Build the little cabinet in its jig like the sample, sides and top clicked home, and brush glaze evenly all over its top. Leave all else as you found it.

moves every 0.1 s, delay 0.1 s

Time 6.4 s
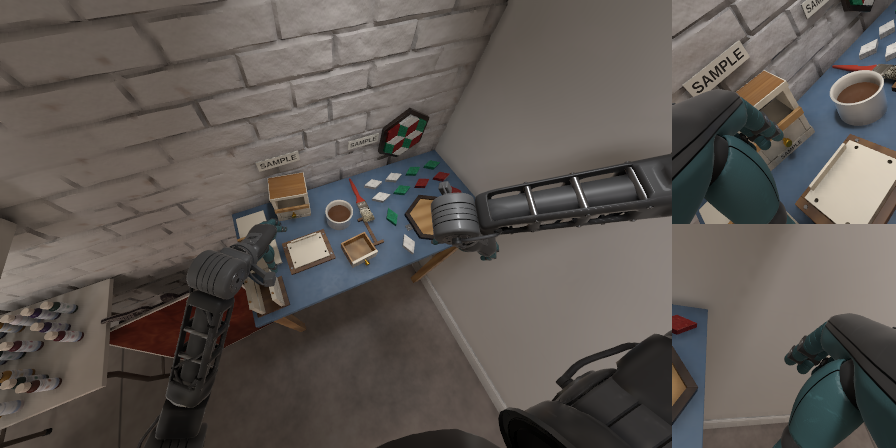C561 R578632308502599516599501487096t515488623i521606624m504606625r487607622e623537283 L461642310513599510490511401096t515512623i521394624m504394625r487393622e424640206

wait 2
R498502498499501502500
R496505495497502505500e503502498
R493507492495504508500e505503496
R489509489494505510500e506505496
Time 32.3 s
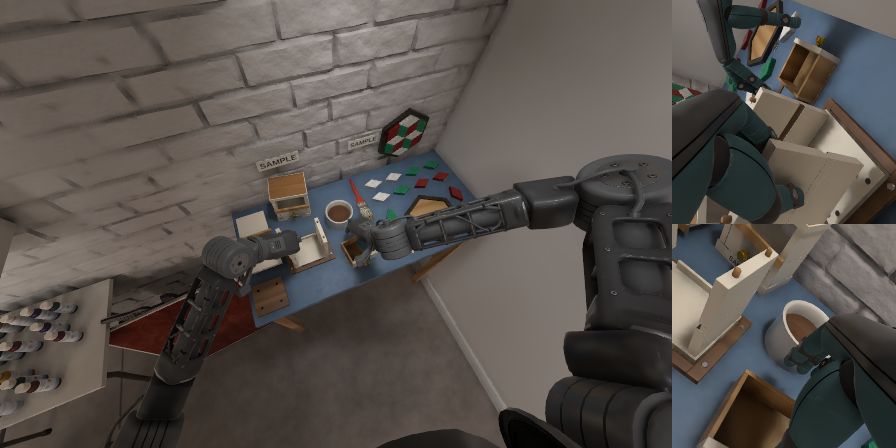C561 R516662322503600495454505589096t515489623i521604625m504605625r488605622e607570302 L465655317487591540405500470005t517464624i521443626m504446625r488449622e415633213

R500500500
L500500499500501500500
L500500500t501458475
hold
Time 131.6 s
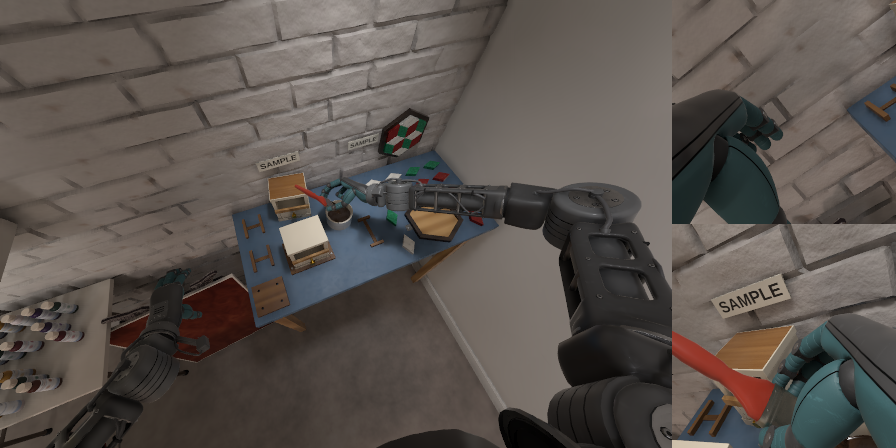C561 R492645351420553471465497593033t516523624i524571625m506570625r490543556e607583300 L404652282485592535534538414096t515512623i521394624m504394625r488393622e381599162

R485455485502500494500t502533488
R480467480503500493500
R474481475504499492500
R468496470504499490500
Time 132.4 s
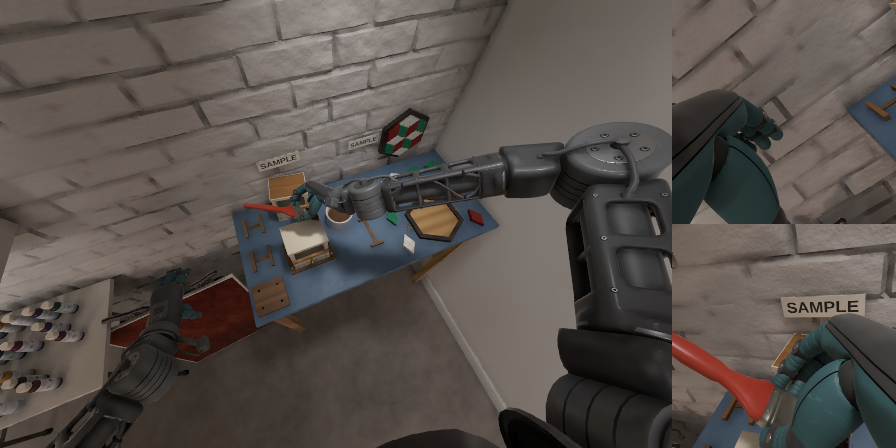C561 R472631331436573477464497593033t516523624i524571625m506570625r490543556e595561307 L404652282485592535534538414096t515512623i521394624m504394625r488393622e381599162

Re496500501
R500500500
hold
hold
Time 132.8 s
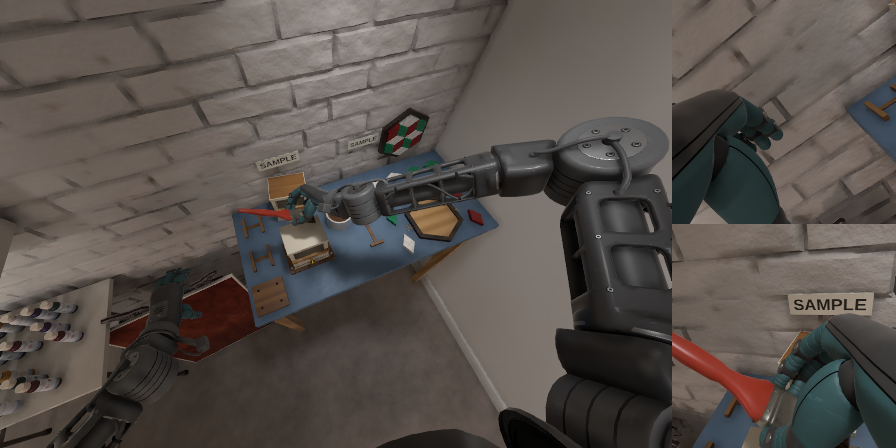C561 R470631330437574478464497593033t516523624i524571625m506570625r490543556e592560308 L404651282485592535534538414096t515512623i521394624m504394625r488393622e381598162

hold
hold
hold
Rt502532489
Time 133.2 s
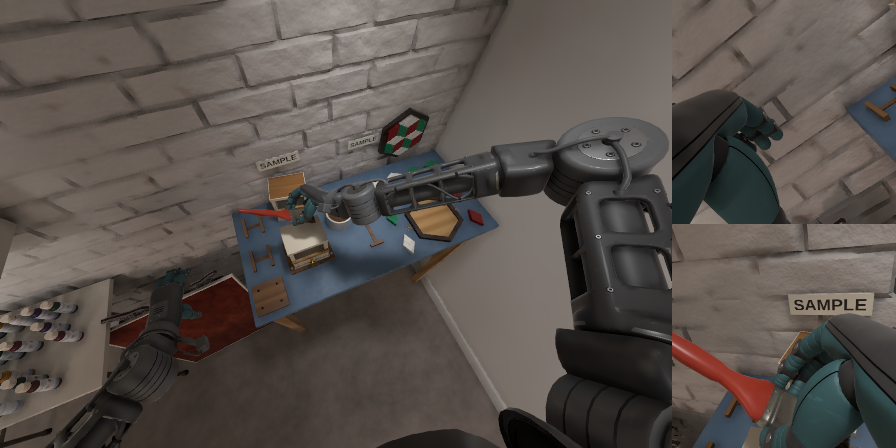C561 R470631330437574478464497593033t516523624i524571625m506570625r490543556e592560308 L404651282485592535534538414096t515512623i521394624m504394625r488393622e381599162

hold
hold
hold
hold
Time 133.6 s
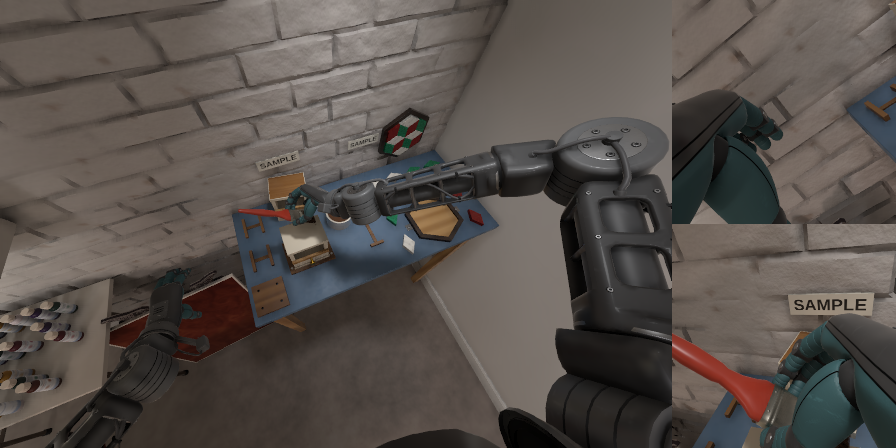C561 R470631330437574478464497593033t515523624i524571625m506570625r490543556e592560308 L404651282485592535534538414096t515512623i521394624m504394625r488393622e381599162

hold
hold
hold
hold
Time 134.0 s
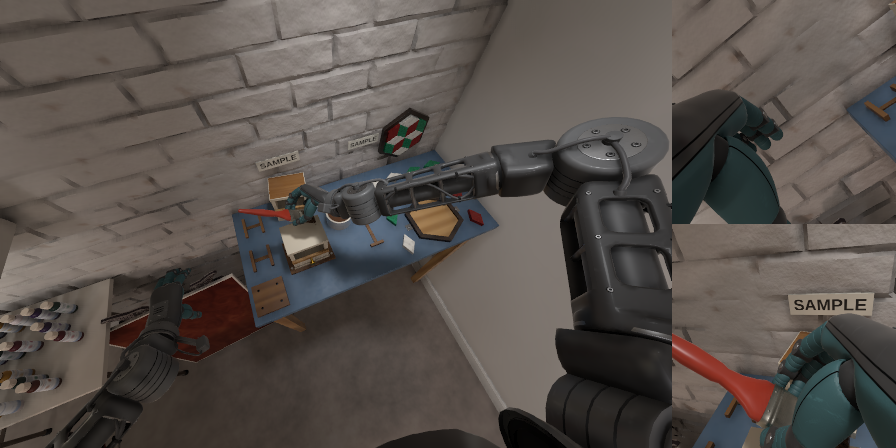C561 R470631330437574478464497593033t515523624i524571625m506570625r490543556e592560308 L404651282485592535534538414096t515512623i521394624m504394625r488393622e381599162

R503505501499499499500
R506509501
R505512501
R501514499
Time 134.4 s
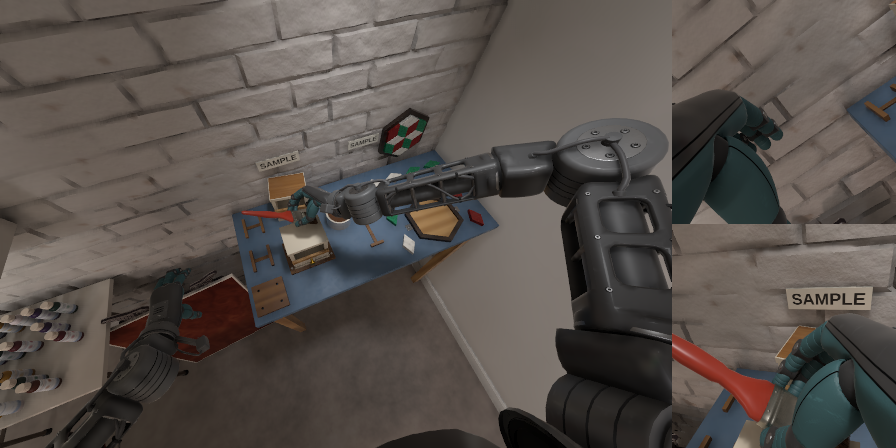C561 R472634330437574477463498593033t515523624i524571625m506570625r490543556e592560308 L404651282485592535534538414096t515512623i521394624m504394625r488393622e381599162

R488510495
R475505490
R466502486500499500500e470505508
R464500485e466502506
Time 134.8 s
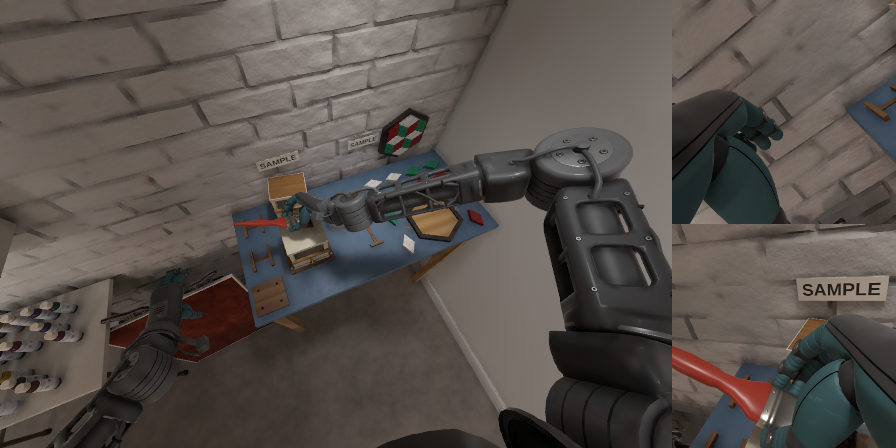C561 R465637327438575477463498593033t515523624i524571625m506570624r490543556e588565310 L404651282485592535534538414096t515512623i521394624m504394625r488393622e381599162

R463500486e466505506
R466501485e467506503
R474498487 L500499500501500500500
R488502490 L500501500
